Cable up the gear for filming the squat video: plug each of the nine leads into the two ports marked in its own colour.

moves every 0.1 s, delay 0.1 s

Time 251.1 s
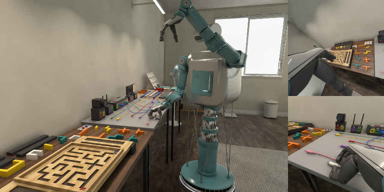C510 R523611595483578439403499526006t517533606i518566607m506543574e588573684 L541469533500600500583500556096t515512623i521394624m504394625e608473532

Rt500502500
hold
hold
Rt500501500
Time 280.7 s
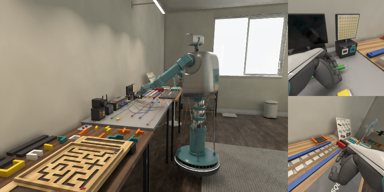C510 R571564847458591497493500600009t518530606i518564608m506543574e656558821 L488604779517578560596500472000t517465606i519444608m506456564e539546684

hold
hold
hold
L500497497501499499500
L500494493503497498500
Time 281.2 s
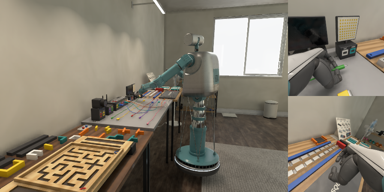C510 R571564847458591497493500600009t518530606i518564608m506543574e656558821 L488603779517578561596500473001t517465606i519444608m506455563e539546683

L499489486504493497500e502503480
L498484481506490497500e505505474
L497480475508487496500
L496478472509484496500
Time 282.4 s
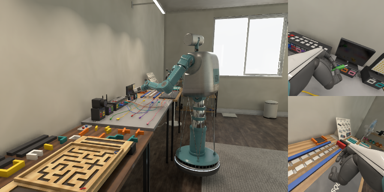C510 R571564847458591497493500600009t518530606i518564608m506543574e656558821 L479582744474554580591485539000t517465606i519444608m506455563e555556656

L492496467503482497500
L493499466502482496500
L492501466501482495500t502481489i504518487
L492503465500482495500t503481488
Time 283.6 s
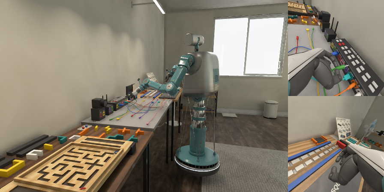C510 R571564847458591497493500600009t518530606i518564608m506543574e656558821 L467588696442564550537465586001t517465606i521444608m506454562e562558650

L489517456500494487500e491487486
L489518455500495486500t502489494i500511493e491487488
L489518458501496487500t502491495i499510494e490488492
L488517463501496488500t502490494i501511493
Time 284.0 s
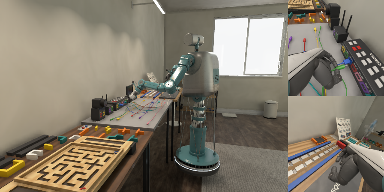C510 R571564847458591497493500600009t518530606i518564608m506543574e656558821 L464595679451573547525459588001t518465606i519445608m506454562e558553645

L488516472501497491500t502487493i503512492
L487515481501498493500t502485492i503514490
L487512491t502486493i503514491
L488509499t501490495i502510493
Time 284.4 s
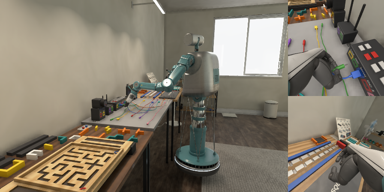C510 R571564847458591497493500600009t518530606i518564608m506543574e656558820 L458602671457577547517456588001t518465606i519444608m506454562e553550648

L492507502t501491496i502509494
L495505502
hold
L499500500t501491495
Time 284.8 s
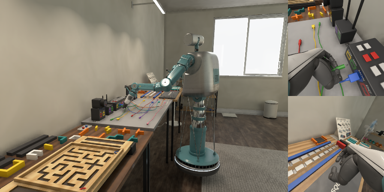C510 R571564847458591497493500600009t518530606i518564608m506543574e656558820 L456604671457577547517456588001t518465606i520444608m506454562e551550651

hold
hold
hold
hold
L500500500
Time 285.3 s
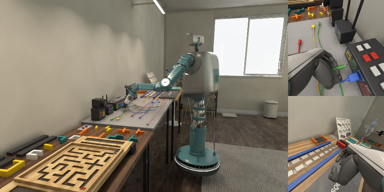C510 R571564847458591497493500600009t518530606i518564608m506543574e656558820 L456604671457577547517456588001t518465606i520444608m506454562e551550651

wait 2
L498500501500500499500
L496501502500501499500
L495501503
L495501504500501499500
L495500503
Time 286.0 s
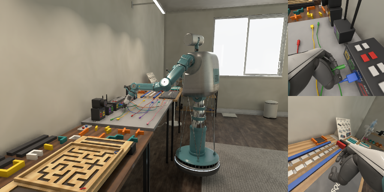C510 R571564847458591497493500600009t518530606i518564608m506543574e656558820 L454604672458578547518456588001t518465606i520444608m506454562e549549653

L495499502500499500500
L496498501500498500500
L497497501499497500500
L497498501499497500500
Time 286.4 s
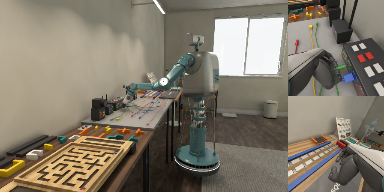C510 R571564847458591497493500600009t518530606i518564608m506543574e656558820 L452603673458578547516456588001t517465606i520444608m506454562e547549655

L496499501500498501500
L495499501t503488494i501512492
L496499501500499500500t504486493i501514491
Lt504484491i502515489
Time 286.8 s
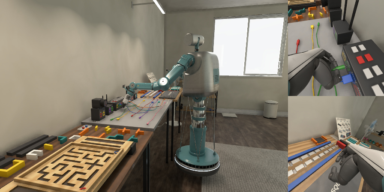C510 R571564847458591497493500600009t518530606i518564608m506543574e656558820 L451603673456578545514456589001t517465606i519444608m506454562e546549656

Lt504482489i504516488
L498500499t504480488i504518487
Lt504479487i504519485
Li504519486
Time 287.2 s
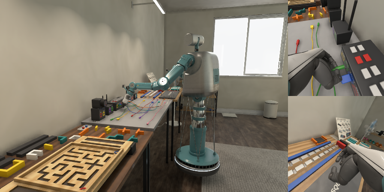C510 R571564847458591497493500600009t518530606i518564608m506543574e656558820 L451603674456578545514456589001t517465606i519444608m506454562e546548657

hold
hold
hold
L498500499500499501500
L497500500500497502500t505475483i505523481
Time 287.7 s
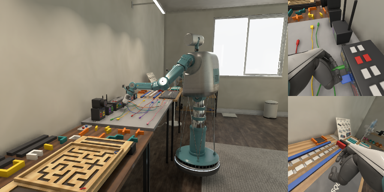C510 R571564847458591497493500600009t518530606i518564608m506543574e656558820 L451603674456578545514457589001t517465606i519445608m506454562e546549657

L496499500500496502500t505474482i506523480
L495499500500497502500t505472481i506525479
L494499500501497503500
L493498501501497503500
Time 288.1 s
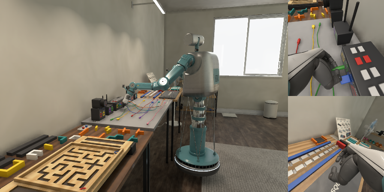C510 R571564847458591497493500600009t518530606i518564608m506543574e656558820 L450603674452577543511457590001t516465606i519444608m506454562e546549658

L493498501500497503500
L493498501500497502500
hold
hold
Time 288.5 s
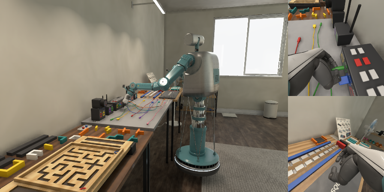C510 R571564847458591497493500600009t518530606i518564608m506543574e656558820 L449602674448575541509457590000t515464606i518444609m506454562e546550659

hold
L496499500
hold
hold
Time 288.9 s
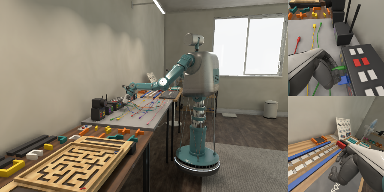C510 R571564847458591497493500600009t518530606i518564608m506543574e656558821 L449603674448575541508457590000t515464607i518444609m506454562e546549659

hold
L496498500
L495497500500499501500
L494497500
L493497500500499501500
hold
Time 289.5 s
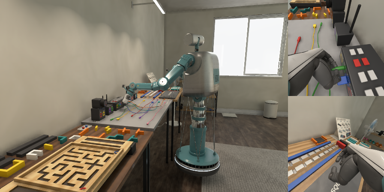C510 R571564847458591497493500600009t518530606i518564608m506543574e656558821 L449603674448575540508457590000t515464607i518444609m506454562e546549659

L493497501t509473480
hold
Lt507473480
hold
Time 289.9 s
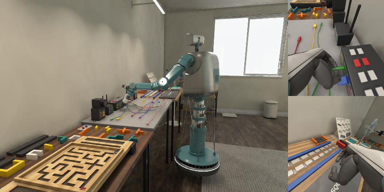C510 R571564847458591497493500600009t518530606i518564608m506543574e656558820 L449603674448575540508457590000t515464606i518444609m506454562e546549660

hold
L496498500t504485492i503515491
L499500500t501500500i500501500
Lt500501500i500499500
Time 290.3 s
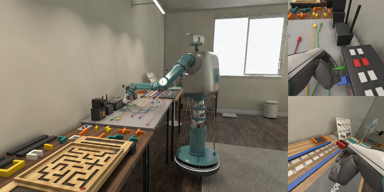C510 R571564847458591497493500600009t518530606i518564608m506543574e656558820 L449603674447575540508457590001t514465607i519444609m506454562e546550659

Lt501502500i500498500
L500499501t501502500i500498500
L502498500t500503500i499498500
L504493499t501506501i499492499m500501504
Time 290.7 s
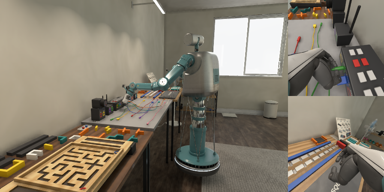C510 R571564847458591497493500600009t518530606i518564608m506543574e656558820 L449602674447575540508457590005t515467607i518441609m506454562e546550659

L507489499t502503500i499492498m500501506
L512485500500501500500i499496499m500500506
L518485503499503500500m500500506e511501480
L522487510498507500500i500502500m500501505
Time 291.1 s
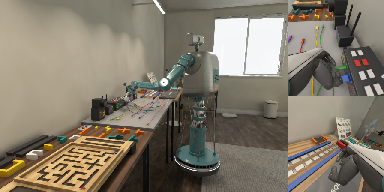C510 R571564847458591497493500600009t518530606i518564608m506543574e656558821 L454596674448575541509457590011t517471607i517435608m506455569e550550653

L524491519498511500500t501500500m500501504
L525496529497515501500m500501503
L526500535496517502500
L526501538496518502500
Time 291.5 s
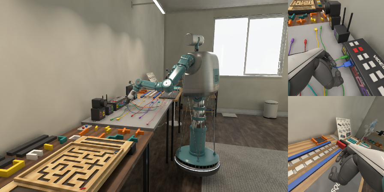C510 R571564847458591497493500600009t518530606i518564608m506543574e656558820 L465594686455576547528462588009t517471607i518436608m506457574e556553648

L525501538496519502500e508503495
L525501539497519503500e506502495
L525500538497519503500
L525500538497519503500
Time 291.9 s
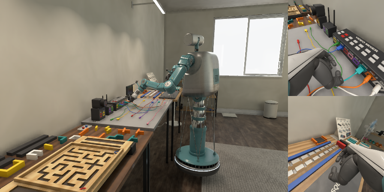C510 R571564847458591497493500600009t518530606i518564608m506543574e656558821 L476594702466577553553469579009t518471607i518436608m506457574e559554647

L525500539497519503500
L526500539498519504500
L525500539498519504500e501502503
L525501538498519504500e499501504
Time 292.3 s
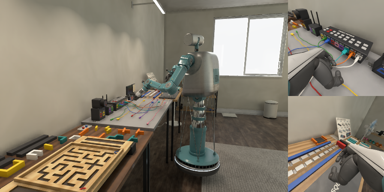C510 R571564847458591497493500600009t518530606i518564608m506543574e656558821 L488594719477578558574475562009t518471607i518436608m506457574e560556648

L524500538498519504500e499503506
L525500539499519504500e500504508
L525500539499519504500e499504509
L525500539499519505500e499504510
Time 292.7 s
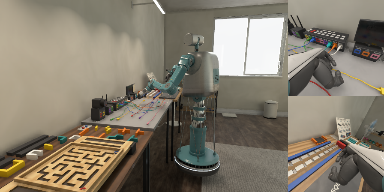C510 R571564847458591497493500600009t518530606i518564608m506543574e656558821 L499594736489579561590482540009t518471607i518436608m506457574e560558651

L525500538500519505500e498504511
L525500538500519505500e498503512
L525500539500519504500e497503514
L525500539501519504500e497503515
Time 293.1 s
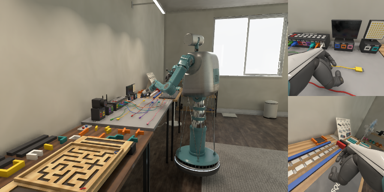C510 R571564847458591497493500600009t518530606i518564608m506543574e656558820 L510595752500579561599489513009t518471607i518436608m506457574e559559657

L525502538501518504500e496503516
L524504537501518505500
L523507537502518504500
L521510532502516503500
